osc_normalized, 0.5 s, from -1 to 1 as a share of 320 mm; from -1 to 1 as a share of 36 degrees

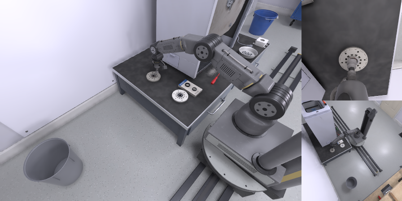R 698 -11 396, 0 0 -100, 0 100 0, 40. Base. Camera 125 598 1101, 46 -43 -77, -70 -71 -2

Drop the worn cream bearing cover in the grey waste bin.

[0.000, 0.000, -0.118, 0.000, 0.000, 0.000, 1.00, 0.000, 0.000, 0.000]
